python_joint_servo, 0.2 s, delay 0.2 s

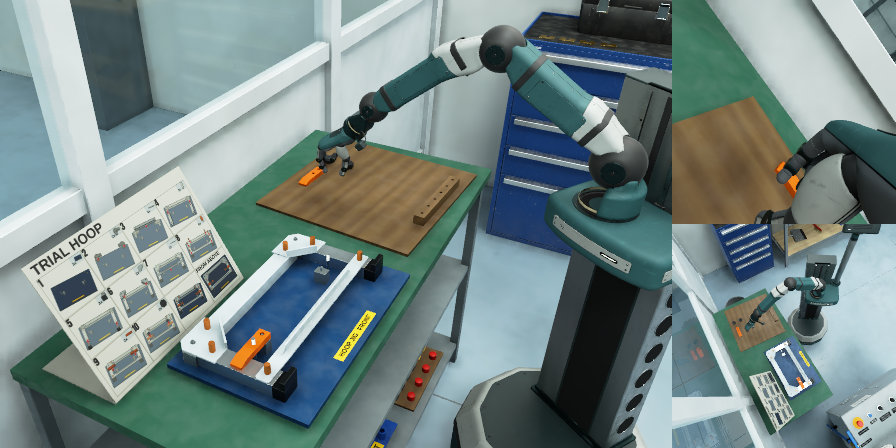R joints 59 49 81 13 -13, 420 -591 920, -10 -9 -99, 66 -76 0, 20, tips 15 22 124, 15 71 126, 7 44 74. Torso joints 647. Base. Camera 1142 745 1746, -40 -73 -55, -88 48 1
arm.servo_j([1.034, 0.855, 1.406, 0.224, -0.223])
arm.gripper.move(0.020)
arm.move_thumb(0.015, 0.022, 0.124)
arm.move_index(0.015, 0.071, 0.126)
arm.move_middle(0.007, 0.044, 0.074)
torso.move(0.647)
base.move(0.000, 0.000, 0.000)

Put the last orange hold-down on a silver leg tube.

arm.servo_j([1.036, 0.852, 1.410, 0.221, -0.224])
arm.move_index(0.015, 0.072, 0.126)
base.move(0.082, -0.006, -0.152)
